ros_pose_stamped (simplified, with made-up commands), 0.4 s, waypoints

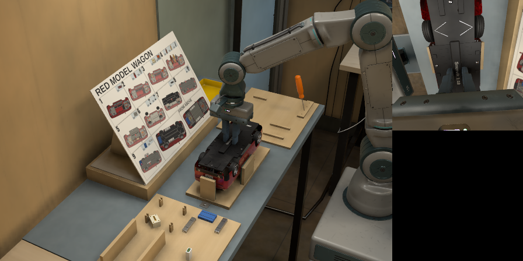R 457 120 125, 1 0 -100, 100 1 1, 17. Camera -48 1219 983, 40 -72 -57, -88 -48 -2
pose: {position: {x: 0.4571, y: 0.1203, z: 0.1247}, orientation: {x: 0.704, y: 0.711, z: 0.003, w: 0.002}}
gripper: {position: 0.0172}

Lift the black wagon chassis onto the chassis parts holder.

pose: {position: {x: 0.4615, y: 0.1000, z: 0.1454}, orientation: {x: 0.701, y: 0.713, z: 0.000, w: 0.004}}
gripper: {position: 0.0003}
